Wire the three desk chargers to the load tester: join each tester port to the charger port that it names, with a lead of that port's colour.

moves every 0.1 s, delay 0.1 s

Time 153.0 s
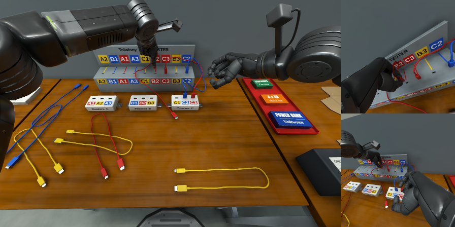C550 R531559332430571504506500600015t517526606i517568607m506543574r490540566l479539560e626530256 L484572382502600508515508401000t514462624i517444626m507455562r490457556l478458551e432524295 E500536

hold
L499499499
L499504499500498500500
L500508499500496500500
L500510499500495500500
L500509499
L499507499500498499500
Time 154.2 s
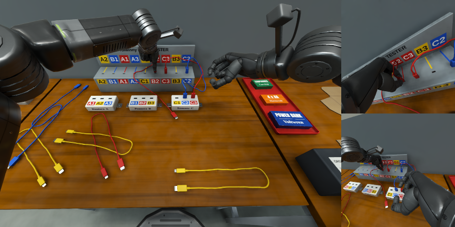C550 R531559332430571504506500600015t517526606i517568607m506543574r490540566l479539560e626530257 L484577383503600509521508402000t514462624i517444626m507455562r490457556l478458551e433527296 E500536

hold
hold
L498503498t503485495i502517493
R499499499 L497504497500499501500
L499504497500498501500
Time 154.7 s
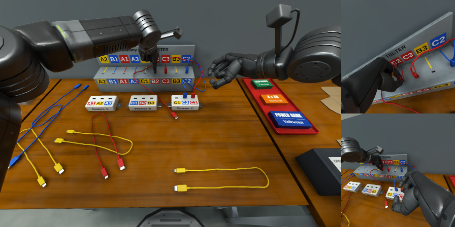C550 R531559332430571504506500600015t517526606i517568607m506543574r490540566l479539560e626530257 L484577383503600509521508402000t514462624i517444626m507455562r490457556l478458551e433527296 E500536

hold
L501504501499498500500
L498504504
L497504500
L496504495
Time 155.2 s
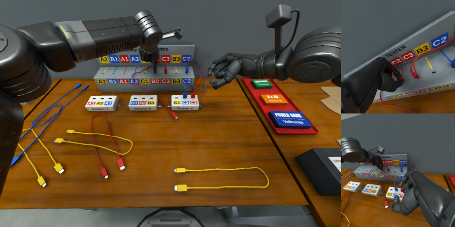C550 R531559332430571504506500600015t517526606i517568607m506543574r490540566l479539560e626530257 L484578383502600509523508403000t513462624i518444626m507455562r490457556l478458551e434527296 E500536

L499504494
L501504497
L501503501
L499504504
L497504500
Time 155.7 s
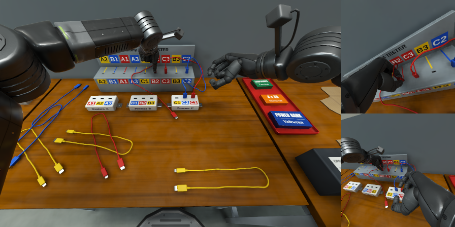C550 R531559332430571504506500600015t517526606i517568607m506543574r490540566l479539560e626530257 L484578382502600509523508403000t513462624i518444626m507455562r490457556l478458551e434527296 E500536

L497504496
L499504494
L501504497
L501504501
L499504504
